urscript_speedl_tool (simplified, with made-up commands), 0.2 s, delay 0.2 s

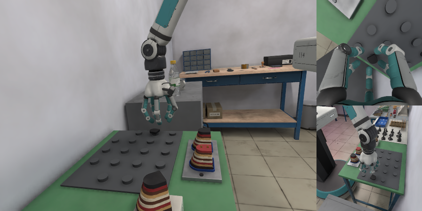R -11 228 670, 1 100 -1, -90 1 45, 50, tips 0 -33 146, 31 -10 147, 19 27 147, -20 27 146, -32 -10 146. Base. Camera 303, -2 26 97, 100 9 0

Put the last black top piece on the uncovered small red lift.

speedl(in_tool([-0.005, 0.025, 0.020, 0.00, 0.00, 0.00]), a=5)
rq_move(175)
set_thumb([0.000, 0.000, 0.000])
set_index([0.000, 0.000, 0.000])
set_middle([0.000, 0.000, 0.000])
set_ring([0.000, 0.000, 0.000])
set_little([0.000, 0.000, 0.000])
set_base([0.000, 0.000, 0.00])
